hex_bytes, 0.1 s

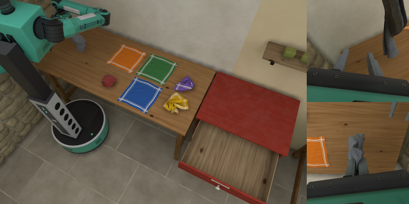R -740 1206 1483, 0 100 0, -96 0 30, 5. L -911 1350 1470, 57 15 81, 64 54 -55, 44. Base. Camera 2385, -3 85 52, 100 4 0

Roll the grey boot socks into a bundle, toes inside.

7E580786E8028047CEFFF8008008008008008009A6800800800
